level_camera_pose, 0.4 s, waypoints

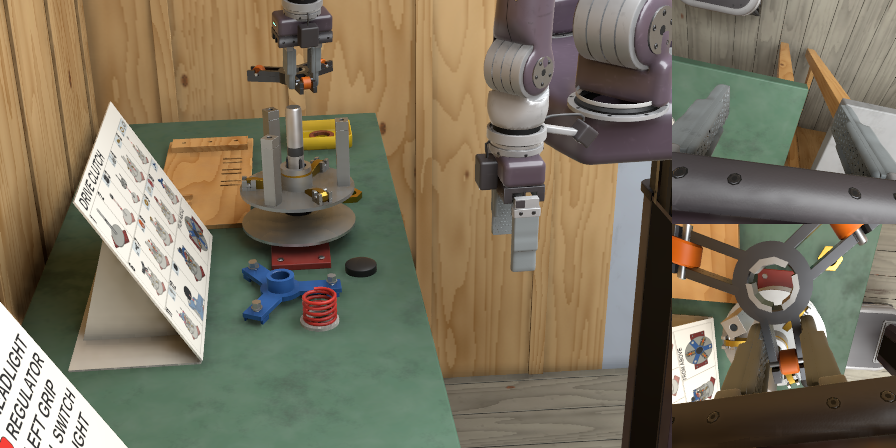R -79 589 1881, -5 99 15, 95 0 31, 31. L 198 606 1239, 0 100 0, 9 0 -100, 94. Base. Camera 856, -1 42 91, 100 3 0
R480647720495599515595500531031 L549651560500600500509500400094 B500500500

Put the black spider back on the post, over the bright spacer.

R483641694492599515587499549000
